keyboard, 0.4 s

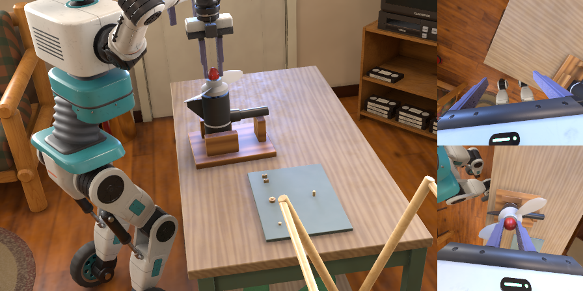R -67 659 1490, 0 100 0, 98 0 18, 33. L -168 644 1881, 0 100 0, 67 0 -74, 128. Base. Camera 924, -4 52 85, 100 8 0

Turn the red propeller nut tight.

R> s1 e8 z17
